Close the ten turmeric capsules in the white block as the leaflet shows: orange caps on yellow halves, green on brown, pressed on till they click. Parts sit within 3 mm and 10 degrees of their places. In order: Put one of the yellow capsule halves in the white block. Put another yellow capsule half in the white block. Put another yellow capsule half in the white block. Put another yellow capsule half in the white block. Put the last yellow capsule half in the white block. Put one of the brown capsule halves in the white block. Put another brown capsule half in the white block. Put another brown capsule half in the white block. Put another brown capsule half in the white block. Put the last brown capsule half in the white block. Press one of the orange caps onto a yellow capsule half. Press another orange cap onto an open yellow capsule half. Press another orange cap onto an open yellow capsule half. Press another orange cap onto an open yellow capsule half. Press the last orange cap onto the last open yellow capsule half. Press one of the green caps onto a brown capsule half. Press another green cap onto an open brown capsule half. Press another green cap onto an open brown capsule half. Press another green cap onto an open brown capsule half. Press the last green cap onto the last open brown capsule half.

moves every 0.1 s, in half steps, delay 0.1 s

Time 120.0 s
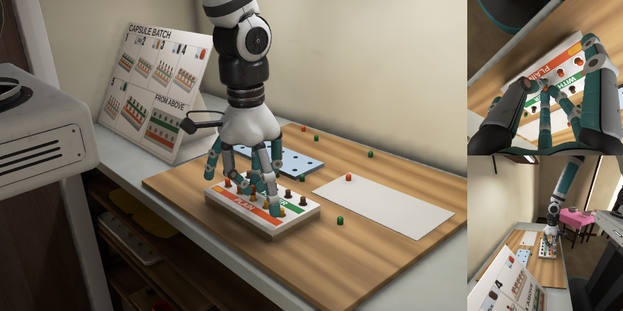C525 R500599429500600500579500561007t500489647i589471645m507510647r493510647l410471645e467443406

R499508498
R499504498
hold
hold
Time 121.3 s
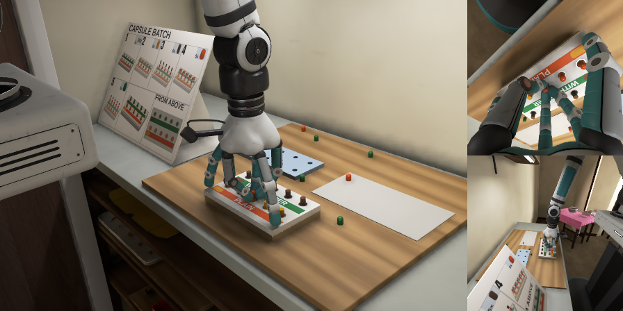C525 R500602429500600500579500561006t500490646i590471644m506509646r494510646l410471645e469445408

R499516498
hold
hold
R499508498t500513492m493490493r507490493
R499500498t500501500m500499500r500499500
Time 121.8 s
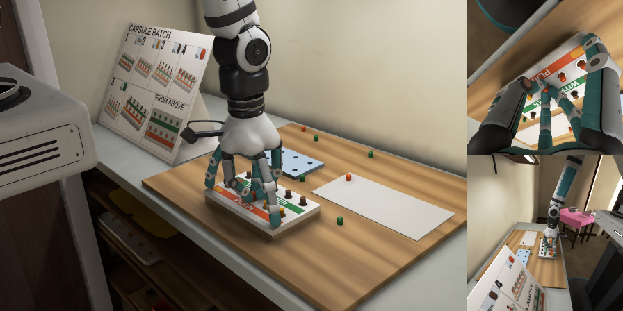C525 R500602429500600500579500561006t500490646i589471645m506509646r494510646l410471645e469445408

R499496498t500499500m500501500r500501500
R499496498r500501500
R499496498t500500499m500500499r500501499
Rt500500499m500500499
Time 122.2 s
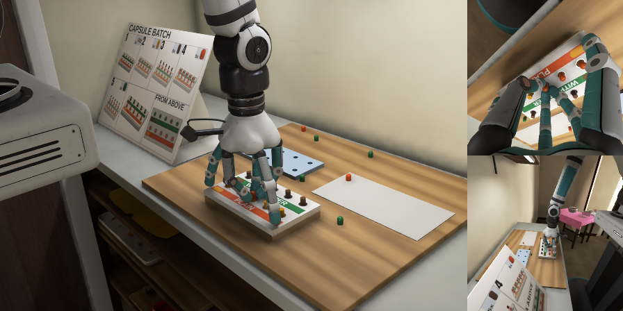C525 R500602429500600500579500561010t500488647i589471645m507511647r493511646l410471645e469444407

R499496496t500496499i502499499m503503499r497503499l498499499
R501492496t500494500i511496494m503504500r496504500l488496493
R500484498i516495491m503504500l484495491
R499478498i515495490m502502501r498501501l485495490
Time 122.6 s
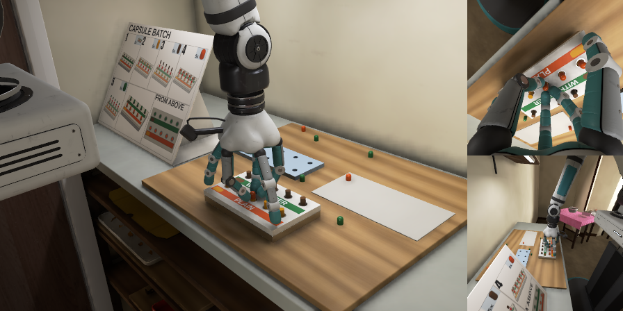C525 R500601429500600500579500561016t500484646i592470644m509513646r491513645l407470643e468444407

R500474498i512496491l488496491
R506474501i509497493l495498496
R528482513t500501500i506498495l493498493
R558492525i503499497l496499496
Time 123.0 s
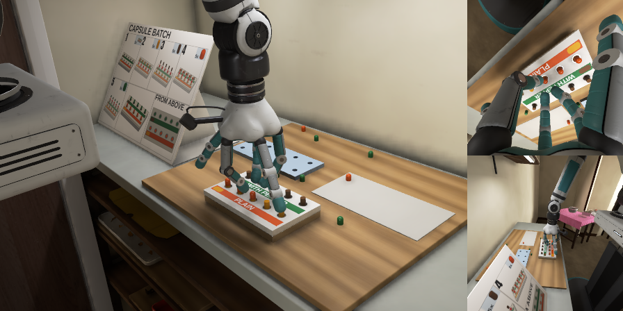C525 R501595429500600500579500561021t500481647i610464631m511515647r489515646l391465633e465441405

R591498541l497499497
R614500553
R620504555
R613506551
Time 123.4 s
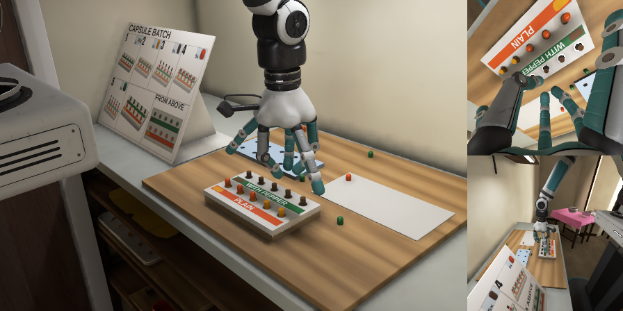C525 R519595438500600500579501561020t500482646i612464630m511515647r489515646l387464629e472447408

R596504545502498499500
R580504536
R558502525
R537502516
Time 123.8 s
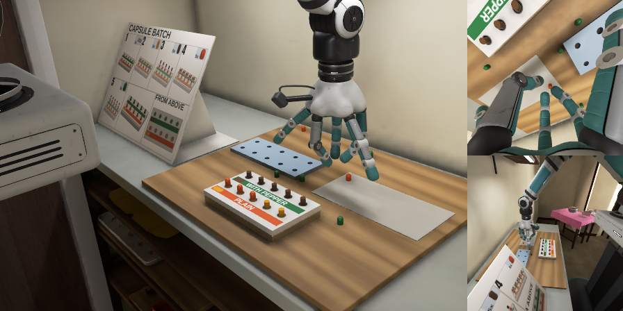C525 R542596449499600500578500562020t500482646i612464629m511515647r489515646l387463629e483460412

R521500507
R508500502
hold
hold
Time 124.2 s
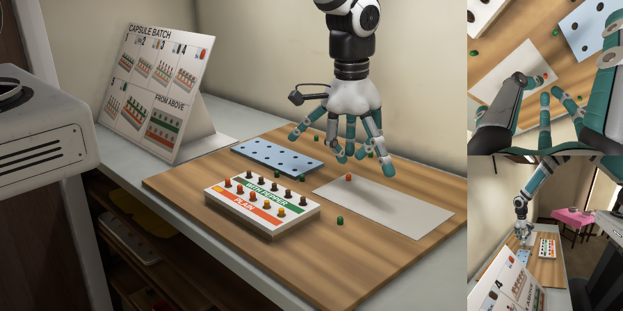C525 R546597451500600500578500562020t500482646i612464629m511515647r489515646l387463629e484462413

hold
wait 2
R500510498
R500522498
R498530500
